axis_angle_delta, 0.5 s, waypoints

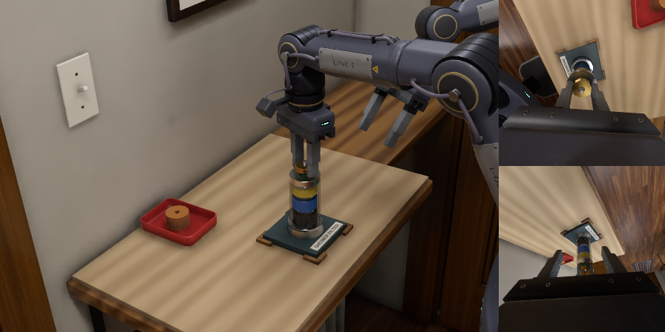R 421 -23 1054, 32 45 -84, -81 59 0, 72. L 513 106 1028, 0 0 -100, 88 -48 0, 33. Camera 92 1058 1627, 43 -76 -50, -88 -47 -5

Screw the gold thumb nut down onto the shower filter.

right position: 0.1 0.0 0.0
left position: 0.1 0.1 0.3; rotation: -0.38 -0.75 0.54 0.3; gripper: 5.2
